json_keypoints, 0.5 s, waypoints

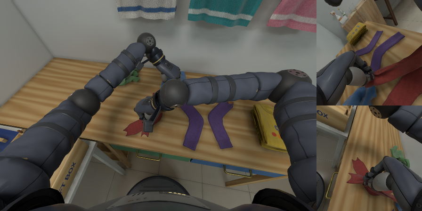R 370 42 903, -5 -8 -100, 50 86 -9, 0, tips 14 40 125, 23 49 125, 5 50 126, -13 47 122, -28 49 109. L 543 -57 906, -2 -7 -100, 42 90 -7, 0, tips 14 -41 125, 19 -53 126, 3 -48 126, -13 -47 122, -27 -49 109. Base. Head 0 54. Camera 123 -1 1358, 58 0 -81, 0 -100 0
{"right": {"points": [376.1, 51.5, 1022.0, 365.4, 33.8, 903.4, 375.3, 51.0, 901.6], "thumb": [14.4, 40.2, 125.4], "index": [22.9, 49.3, 125.4], "middle": [4.9, 50.4, 125.9], "ring": [-12.7, 46.9, 122.0], "little": [-27.9, 49.1, 108.9]}, "left": {"points": [545.2, -48.1, 1026.1, 547.4, -47.6, 905.7, 539.0, -65.7, 907.2], "thumb": [13.8, -40.5, 124.9], "index": [18.9, -53.1, 126.3], "middle": [2.7, -48.5, 126.2], "ring": [-12.5, -47.1, 122.0], "little": [-27.2, -48.5, 109.0]}, "base": [0.0, 0.0, 0.000], "head": [0.001, 0.949]}

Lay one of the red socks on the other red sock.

{"right": {"points": [396.7, 82.4, 1009.5, 369.6, 35.8, 901.8, 379.0, 51.8, 894.4], "thumb": [18.3, 73.1, 109.2], "index": [18.5, 31.7, 117.7], "middle": [4.9, 41.0, 121.0], "ring": [-12.7, 47.3, 122.0], "little": [-27.8, 49.0, 108.9]}, "left": {"points": [550.2, -16.0, 1014.9, 545.4, -44.1, 897.9, 537.5, -61.4, 904.1], "thumb": [18.7, -72.7, 109.5], "index": [19.6, -33.3, 118.0], "middle": [4.9, -38.2, 120.7], "ring": [-12.5, -47.0, 122.0], "little": [-27.3, -48.5, 109.0]}, "base": [0.0, 0.0, 0.001]}
